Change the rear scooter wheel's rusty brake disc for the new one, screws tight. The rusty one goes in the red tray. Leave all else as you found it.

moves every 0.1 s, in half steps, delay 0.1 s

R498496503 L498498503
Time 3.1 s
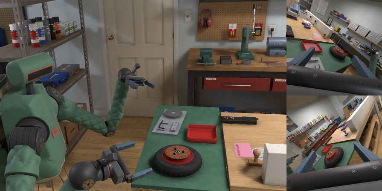C522 R499647476583507555548540422110e381744432 L504646651558507419423473442110e432753736

R498494503 L498496503
R496490502e501492498 L497490501e502494497
R497482501e500484500 L497482501e501486496
R497474501e500476500 L496474502e499478497
R496466502e500468500 L498468503e499472497
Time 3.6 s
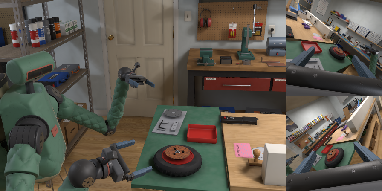C522 R499644476583507555548540422110e381742432 L504643651558507419423472442110e432751736

R498460503e501462498 L498462503e499466497
R499452502e504454498 L496454502e502458497
R497450501e505452496 L497450501e506454499
R496444502e506448494 L499444502e510450499
R498450503e502454497 L498452503e504456498
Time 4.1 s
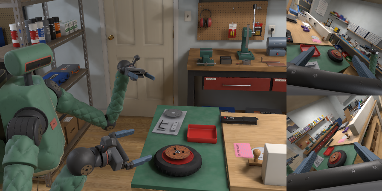C522 R499632476583507555548540422110e382732431 L504631650558507419423472442110e433740736

R498456503e501458498 L496456502e501462496
R496456502e501458498 L496456502e501462496
R497454501e501458498 L498456503e501460498
R497456501e503456499 L499456502e501460498
R498458503e500458500 L497458501e499462497
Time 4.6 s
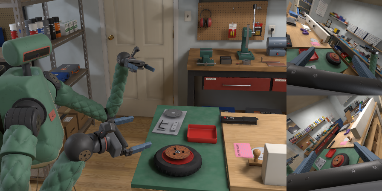C522 R499620476583507555548540422110e382719431 L504619651558507419423472442110e433728736

R498456503e500458500 L496458502e501462496
R496452502e504456498 L498454503e502460497
R496454502e503456499 L498456503e502460497
R496460502e500460500 L496460502e498464496
R499456502e501456498 L496456502e501460496
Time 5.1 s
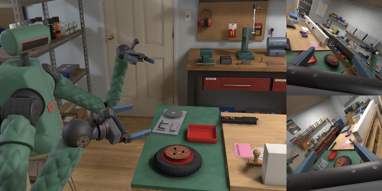C522 R499609476583507555548540422110e382708431 L504608651558507419423472442110e433717736

R499454502e503456499 L496456502e499460497
R496452502e503454499 L499456502e501458498
R496452502e502454497 L499454502e502458497
R496456502e501456498 L496456502e502462497
R496454502e501456498 L496454502e502460497
